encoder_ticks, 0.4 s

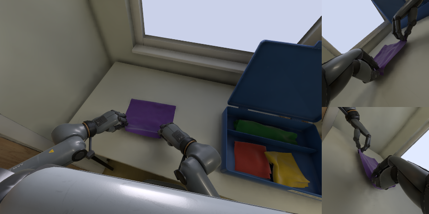R joints -27 18 -48 132 3 -40 -12, 347 39 832, 28 31 -91, 60 68 42, 0, tips 16 45 121, 24 58 124, 6 57 125, -13 51 121. L joints -44 62 -10 139 46 -11 -9, 367 231 834, 34 -25 -91, -73 54 -42, 0, tips 17 -43 121, 24 -58 125, 6 -55 124, -13 -51 121. Torso joints 656. Base. Head 10 56. Camera 120 12 1399, 55 10 -83, 17 -99 0
1737,2252,1501,3555,2085,1598,1914,0,16,45,121,24,58,124,6,57,125,-13,51,121,1546,2755,1939,3625,2566,1925,1944,0,17,-43,121,24,-58,125,6,-55,124,-13,-51,121,656,0,0,2048,2161,2686

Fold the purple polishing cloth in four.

1706,2256,1485,3562,2061,1614,1910,0,20,63,113,24,44,118,6,49,121,-13,51,121,1504,2765,1948,3636,2563,1952,1935,0,20,-62,113,23,-42,119,6,-49,121,-13,-51,121,656,0,0,2048,2160,2686
